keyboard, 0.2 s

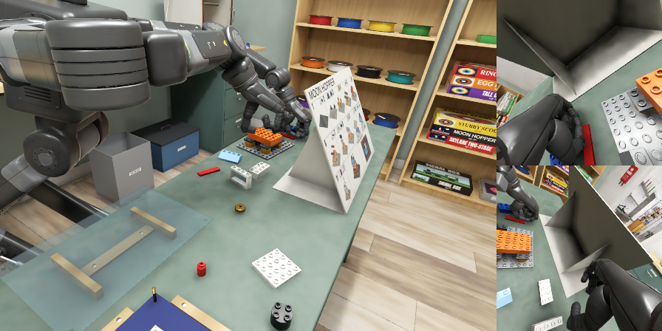R 60 277 657, 1 100 -1, 99 0 17, 24, tips 17 19 106, 16 74 108, 6 43 74, -10 40 66, -22 39 59. L 207 413 968, 0 100 -1, -89 0 46, 0, tips 17 -39 105, 20 -49 106, 7 -44 65, -10 -42 58, -22 -41 53. Base. Camera 1173, 4 49 87, 100 -8 0

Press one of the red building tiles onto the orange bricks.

R> x1 L> r1 middle 0 -1 -1
